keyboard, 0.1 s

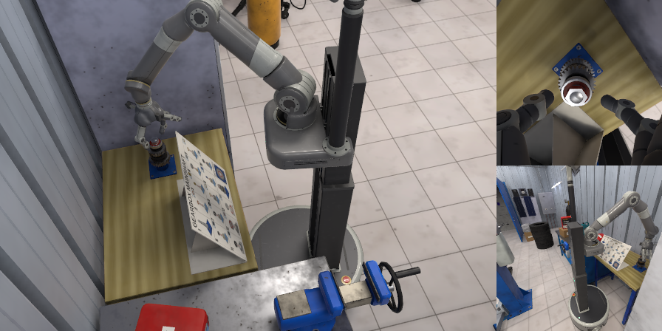R -453 1329 1314, 0 100 0, 54 0 84, 71, tips 0 -51 176, 30 124 157, 0 43 173, -30 125 157. Base. Camera 1513, -4 76 65, 100 6 0

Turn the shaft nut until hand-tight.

> a1 f1 q4 x20 thumb 0 3 -5 middle 0 -4 0
